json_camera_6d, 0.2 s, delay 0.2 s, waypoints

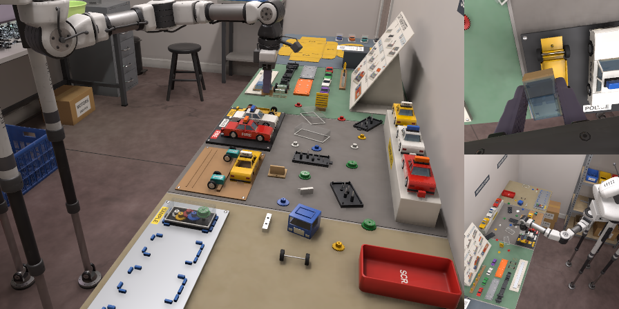R 109 -213 1293, -1 88 48, -16 47 -87, 36. Base. Camera 1322, 1 -88 -47
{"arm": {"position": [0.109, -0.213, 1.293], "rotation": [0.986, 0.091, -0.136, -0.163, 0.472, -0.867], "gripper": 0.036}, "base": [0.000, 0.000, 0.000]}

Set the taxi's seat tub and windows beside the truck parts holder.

{"arm": {"position": [0.146, -0.241, 1.340], "rotation": [0.991, -0.055, 0.124, 0.135, 0.473, -0.871], "gripper": 0.031}, "base": [0.000, 0.000, 0.000]}
